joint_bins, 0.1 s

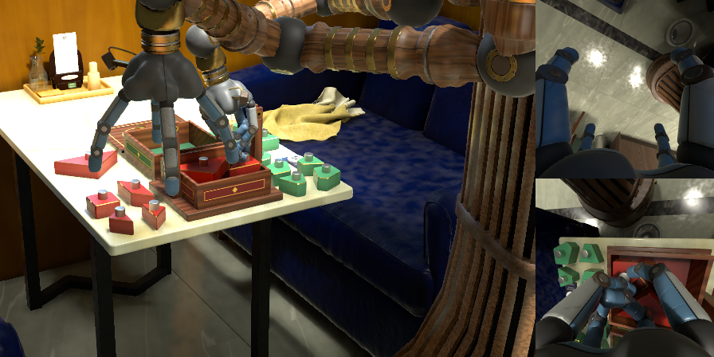R joints 87 81 -103 123 93 -93 63, 412 -419 119, -31 15 -94, 85 -41 -34, 0, tips 0 14 157, 18 0 178, 0 -25 113, -19 0 178. L joints -51 81 66 106 -88 -115 38, 652 184 358, 0 0 -100, 0 -100 0, 195, tips 0 110 179, 110 0 179, 0 -110 179, -110 0 179. Torso joints 240. Base. Camera 773 1525 895, -20 -90 -39, -98 20 2

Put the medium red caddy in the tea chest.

128 126 125 126 125 130 127 0 128 128 128 128 128 128 128 128 128 128 128 128 128 128 128 128 128 128 128 255 128 128 128 128 128 128 128 128 128 128 128 128 128 128 128 128
